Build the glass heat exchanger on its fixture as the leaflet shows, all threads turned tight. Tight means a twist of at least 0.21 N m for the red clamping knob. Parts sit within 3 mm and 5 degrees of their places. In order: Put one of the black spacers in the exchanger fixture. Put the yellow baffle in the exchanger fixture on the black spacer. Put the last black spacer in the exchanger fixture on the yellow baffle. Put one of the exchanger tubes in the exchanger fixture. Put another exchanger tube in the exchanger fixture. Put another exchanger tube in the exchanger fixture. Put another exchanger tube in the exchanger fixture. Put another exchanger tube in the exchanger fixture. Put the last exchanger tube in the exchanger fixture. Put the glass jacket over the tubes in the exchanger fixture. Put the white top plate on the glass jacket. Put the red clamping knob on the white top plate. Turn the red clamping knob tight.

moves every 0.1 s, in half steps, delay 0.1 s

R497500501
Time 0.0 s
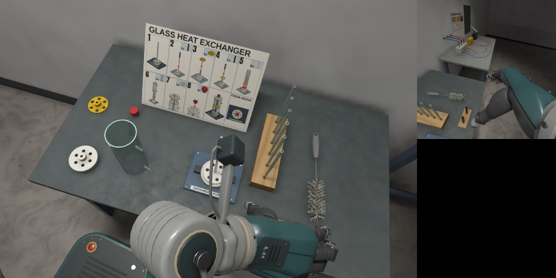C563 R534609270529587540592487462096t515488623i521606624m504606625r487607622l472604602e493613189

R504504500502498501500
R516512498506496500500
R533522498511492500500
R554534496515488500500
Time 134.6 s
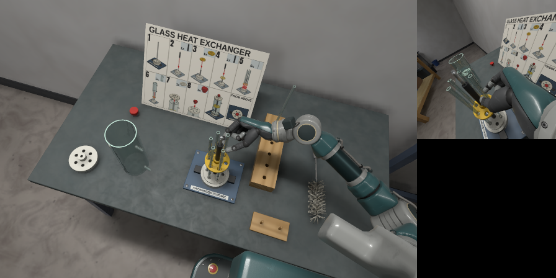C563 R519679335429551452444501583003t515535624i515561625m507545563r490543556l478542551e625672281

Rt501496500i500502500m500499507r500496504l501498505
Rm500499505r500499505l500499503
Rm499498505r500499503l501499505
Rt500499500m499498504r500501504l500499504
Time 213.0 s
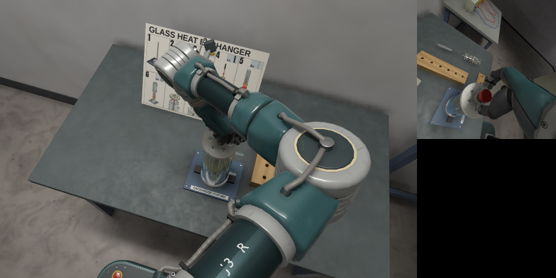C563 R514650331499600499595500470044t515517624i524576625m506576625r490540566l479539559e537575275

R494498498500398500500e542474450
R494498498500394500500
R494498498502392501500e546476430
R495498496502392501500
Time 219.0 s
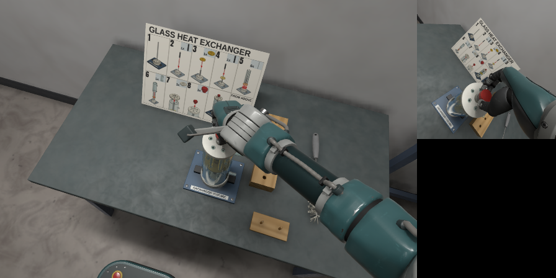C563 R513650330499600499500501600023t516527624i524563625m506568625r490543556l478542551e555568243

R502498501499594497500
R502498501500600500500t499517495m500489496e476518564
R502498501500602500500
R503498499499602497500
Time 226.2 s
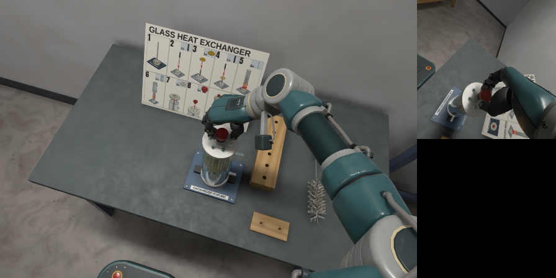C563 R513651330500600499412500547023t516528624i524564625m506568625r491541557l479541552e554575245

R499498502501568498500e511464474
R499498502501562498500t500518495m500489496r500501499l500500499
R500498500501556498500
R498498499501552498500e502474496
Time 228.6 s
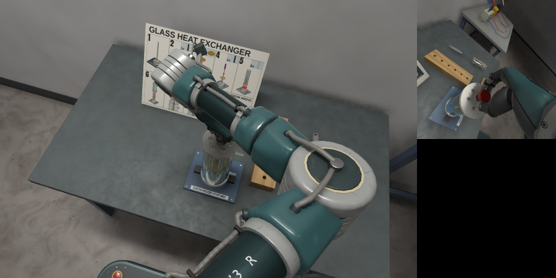C563 R514651331499600499597500475030t516523625i524566625m506570626r490543556l478541551e537582273

Rt500495500i500509500r500498506l500499504
Rt500498500r500499503
R496498498501494498500r500497504l501499506
R496498498503480499500r500498504
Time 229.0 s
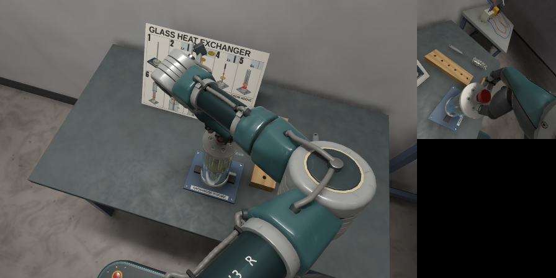C563 R514651331499600499597500476044t515517625i524576625m506576626r490541561l478540555e537582273

R496498498502462501500l501499504
R497498497500444500500
R496498498500426500500r500501501e534476460
R496500498500408500500r500501501
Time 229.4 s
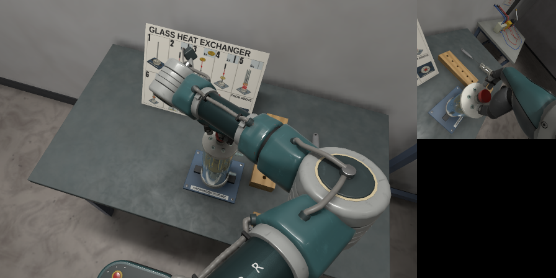C563 R514651331500600499600501510044t515517625i524576625m506576626r490539565l479539559e542579267

R495498496500398500500e546474430
R494498493500394500500
R495498496502392501500e541478415
R495500496501392503500
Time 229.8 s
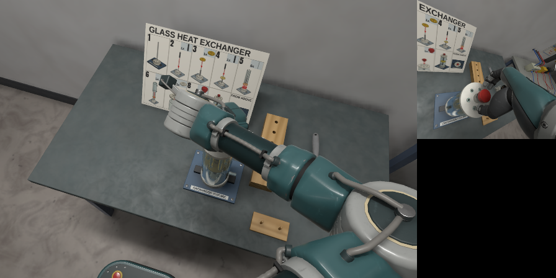C563 R513651331500600499565501576044t515517625i524576625m506576626r490540566l479539559e552573251

R495498496501400503500e525472434
R497498497502414501500
R496498498502426501500e509470478
R498500499501434503500
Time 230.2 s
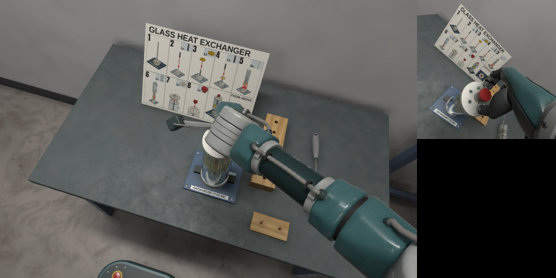C563 R513651330500600499499501600044t515517625i524576625m506576626r490540566l479539559e555568242

R500498500501442503500
R501498498500450500500
R499498497500454500500e499498502
R498498499500454500500e504528495
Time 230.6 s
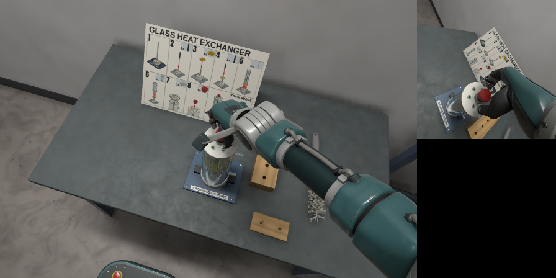C563 R514651330500600499459501591044t515517625i524576625m506576626r490540566l479539559e555564243

R499498497500448500500
R498500495500438500500
R497500497502432501500
R496498498500422500500
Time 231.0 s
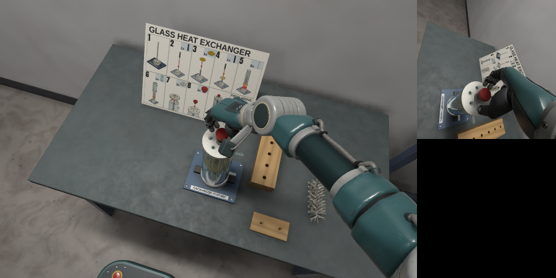C563 R514651330500600499425501566044t515517625i524576625m506576626r490540566l479539559e554571244

R498498499500406500500
R498500499499394502500
R499500497499392502500e456518588
R499500497500392500500
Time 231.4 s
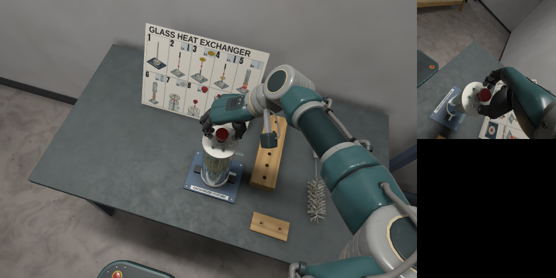C563 R514651330499600500400499501044t515517625i524576625m506576626r490540566l479539559e547577259

R500498500501392498500
R501498498499392497500e438500583
R501498498499392497500
R500498500499400497500t500506500i500496500m500494500
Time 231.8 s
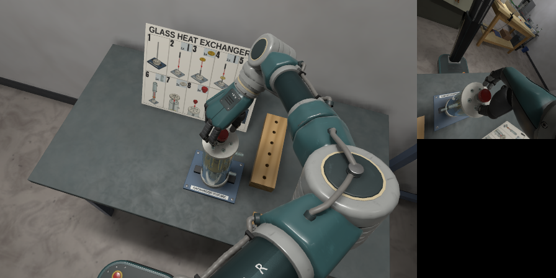C563 R514651330498600500438499422044t515517625i524576625m506576626r490540566l479539559e535578276

R500498500499412497500e459488542
R500498500502430496500i500496501m500494500
R500498500502448496500t500505500i500496501m500494500
R500498500499468497500t500505500i500495500m500494500
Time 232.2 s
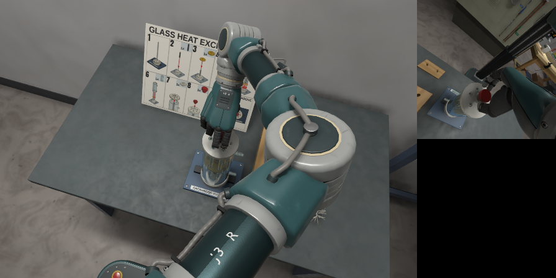C563 R514651330499600500483500401033t515523625i524572626m506570626r490540566l479539559e530575282

R498498499499486497500t500505500i500493500m500494500
Rt500500499i500493499m500500499
Ri500494500m500500499
Rt499502500i500498500m500497499
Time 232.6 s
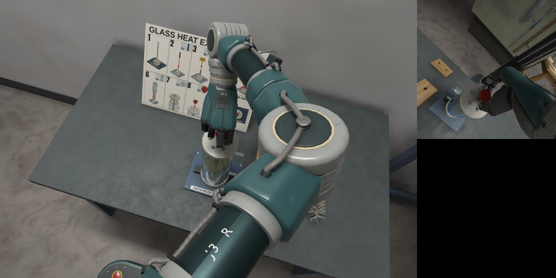C563 R514650330500600499493499400027t516525625i524565626m506568626r490540566l479539559e529575282

R498500499500508500500t500510498i499496499m500493498r500500499l500500499
R496500498500524500500t501516496i499493497m500490497r500500497l500500497
R497500497500542500500t501516496l501500497
R497498497500560500500i499493498r500500497e515506484
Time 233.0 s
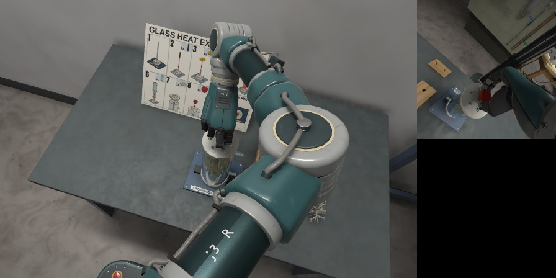C563 R514651330500600499481499402024t515527624i524564625m507567626r490540564l479539557e530577281

R497498497501576498500r500500497l501501497
R497500497501590498500
R495500496502598501500t502516496i498492498m499489496r500500497e547506448
R497500497502602501500t503518495i498491497m499488496r500500497l500500498
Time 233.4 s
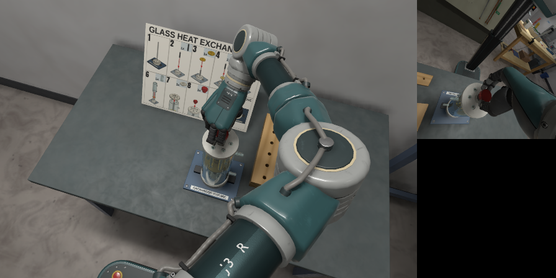C563 R514651330500600499429499430024t515527624i524563625m507567626r491540560l479540554e538578273

R496500498501602498500t503520494m499487495l500500498
R496500498501602498500i499490497r499501498e551496417
R496500500503602499500l500501499
R496498500503602499500r500501499e540486417
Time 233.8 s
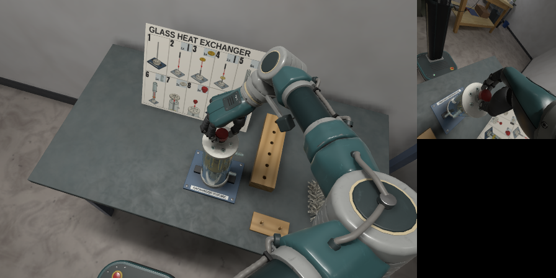C563 R514651330500600499400500508023t516527624i524563625m506567625r490541558l479540552e549577256

R498498499502594501500
R498498499502584501500t501520494i498491497r500501499l500501499e522472446
R498498499501578498500
R498498499501566498500e509464478
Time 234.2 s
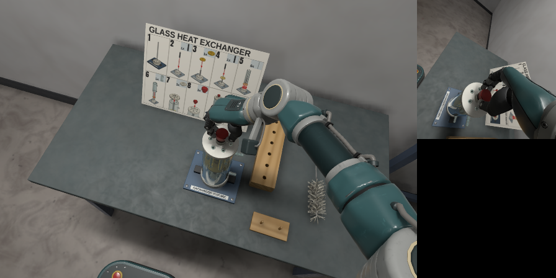C563 R513651330499600498422500562023t516527624i524564625m506567625r490542557l478541551e554571244

R498498499503554499500r500501499
R498498499503548499500
R498498499501546498500e498468506
R498498499499546497500
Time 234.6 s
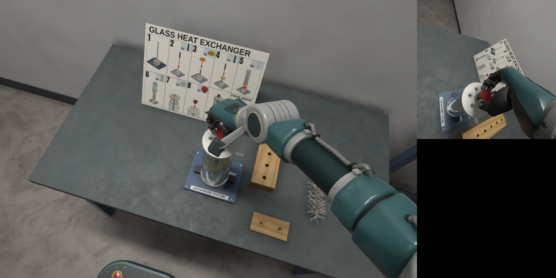C563 R513651330499600499457500590023t516527624i524564625m506567625r490542556l478542551e555564243

R498498499501548498500
R498498499500550500500
R498498499500550500500t500518495i498492498m500489496
R498498499501560498500t500520494i498491497m500488496e500518511
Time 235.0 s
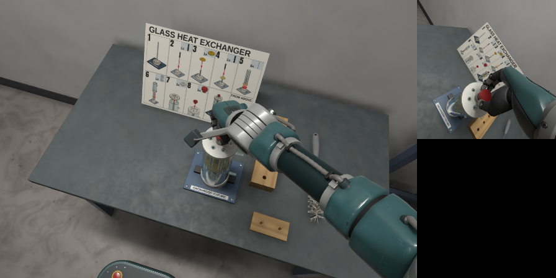C563 R513651330499600499487501599023t516527624i524563625m506567625r490542556l478542551e555566242

R500498500501578498500t500518495i498492498m500489496
R499498502500592500500i499491497r499501500
R499498502500600500500t500519494e476520564
R500498500498602499500t500520494m499488496
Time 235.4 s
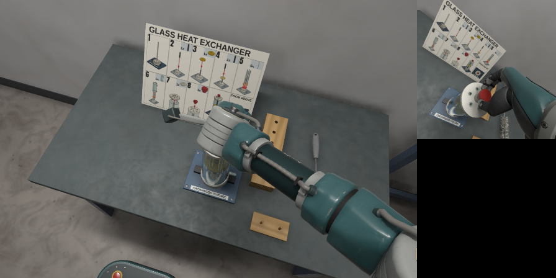C563 R513651331499600500546501589023t516527624i524563625m507567626r490543556l478542551e552571251

R500498500499602497500e461516579
R501498498499600497500
R503498499498600499500e454520570
R501498498498596499500
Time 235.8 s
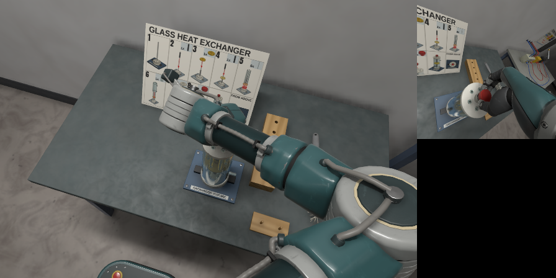C563 R513651331499600500594501533023t515527624i524563625m506567626r490543556l478542551e543576267

R502498496499586497500t501519494i498493498m499489496
R500498496498572499500t501512497i499496499m500493498
R500498496500554500500t500502500i500499500m500499500
R499498497500536500500t500499500i500501500m500501500
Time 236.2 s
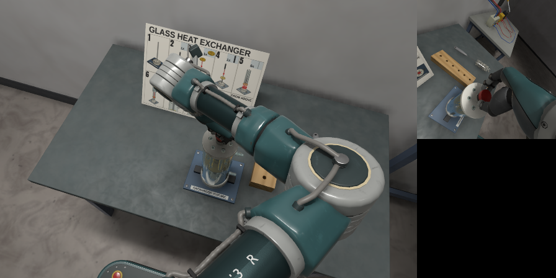C563 R514651331499600499596501473024t515526624i524563625m506567626r490543556l478542551e536581274

R497498497t500499500m500502500
R497498497500504500500t500499500i500502500m500502500e498494504
Rt500498500i500503500m500502500
Rt500494500i500509500m500506500r500498502l500499502
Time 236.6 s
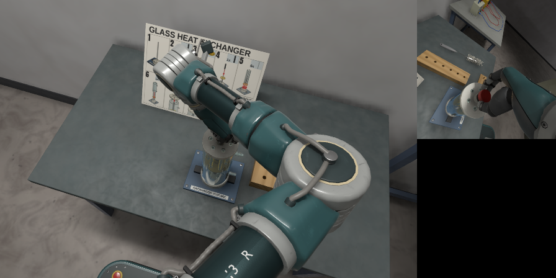C563 R514651331499600500593501462029t515523625i524565625m506569626r490543556l478542551e535580275

Rt500492499i500510500m500507499r500498504l500499503
Rt500495499i500508500r500498507l501497504
Rl501499505
R496500500500492500500r500500502
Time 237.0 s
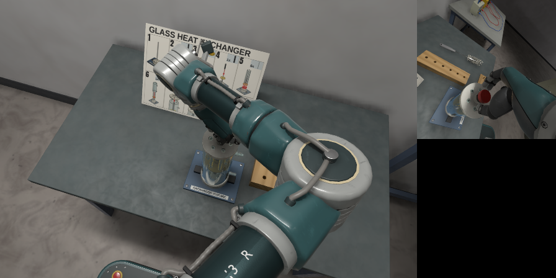C563 R514651331499600500593501462044t515517624i524575625m506576625r490541561l478539555e535580275

R496500500500478500500t500501500r500500502l500500503
R496498498500460500500r500500502
R497496497501442498500i499500500l500500502
R496498498501426498500r500500502e531476465
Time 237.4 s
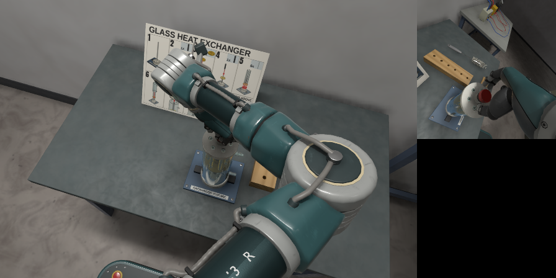C563 R514651331499600499599501484044t515517624i524576625m506576625r490541564l478539558e538579272

R496500498500412500500
R494498498500404500500
R495498496502400501500l501500500e544478429
R495498496501400503500
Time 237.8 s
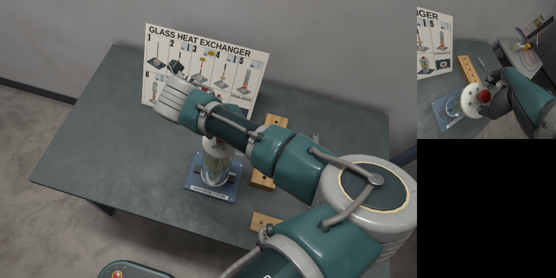C563 R513651331500600499587501549044t515517624i523576625m506576625r490541566l478539559e547573260

R495498496499400502500e539478421
R495500496502400501500
R495500496502402501500
R497500497502410501500
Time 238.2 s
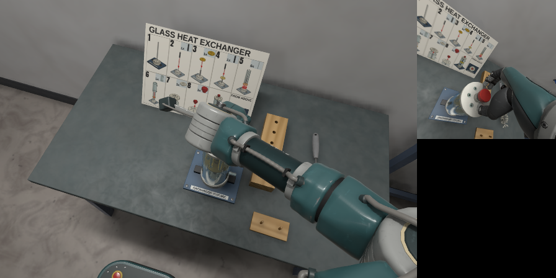C563 R513651330500600499529501596044t515517624i523576625m506576625r490541566l479539559e554570245

R498498499501428503500
R498498499501444503500
R498498499499450502500
R499498497500452500500e492452520
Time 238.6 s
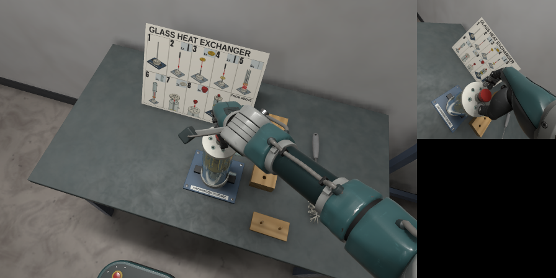C563 R513651330500600498473501596044t515517624i523576625m506576625r490541566l479539559e555565242

R499498497502456501500e494470515
R500498500502458501500e502516494
R498500495500456500500e507548488
R498498495500456500500
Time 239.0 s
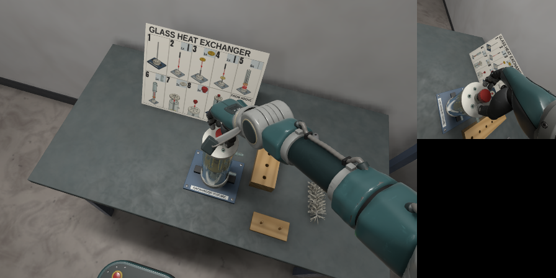C563 R513651330500600499447500585044t515517624i523576625m506576625r490541566l479539559e555565243

R499500497500446500500e498558499
R496500498500428500500e493564512
R499500497500416500500
R498498499500408500500
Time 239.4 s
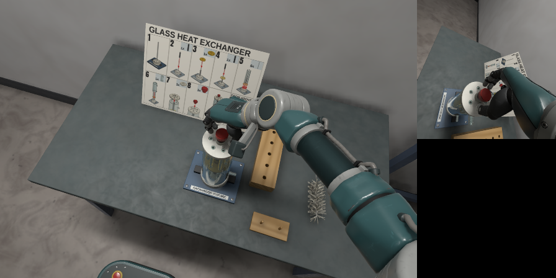C563 R514651330500600499415500552044t515517624i523576625m506576625r490541566l479539559e553576247

R498498499500402500500
R499498497500398500500e458516582
R501498498500398500500
R500498500501398498500e446500586
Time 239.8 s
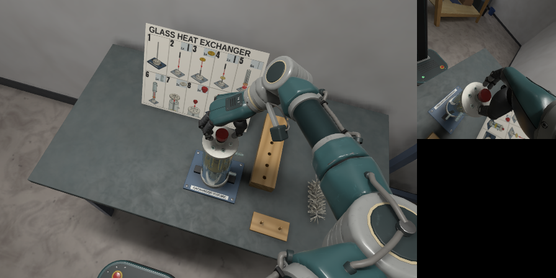C563 R514651330499600500402499481044t515517624i523576625m506576625r490541566l479539559e545580263

R500500500499398497500e441490586
R500498500499398497500
R500498500499402497500t500503500i500496500m500496500e447490561
R500498500502412496500t500505500i500495500m500495500
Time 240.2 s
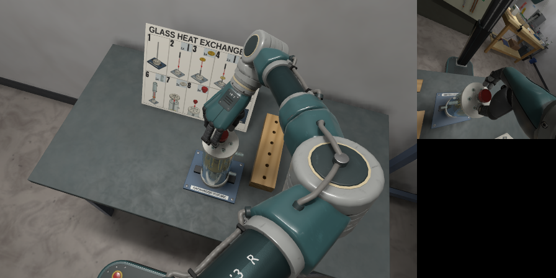C563 R514651330498600499449498414042t515518624i523575625m506576625r490541566l479539559e534578278

R502496501502426496500m500495500
R502498501500444496500t500503500i500495500m500495500
R500498500499462497500t500503500i500495500m500495500
R498498499501480498500i500495500m500495500
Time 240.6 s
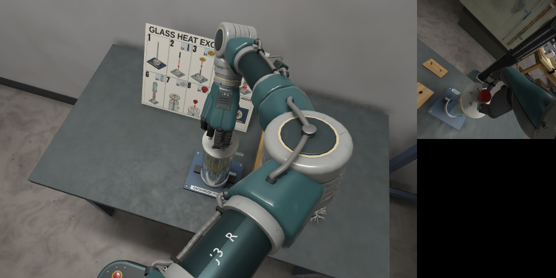C563 R514651330499600499488499401032t515522624i523569625m506570625r490541566l479539559e530577282

R498498499501494498500t500503500i500495500m500499500
Rt500503500i500495500m500501500
Rt500504500i500495500
R496500498500506500500t500501500i500499500m500497499
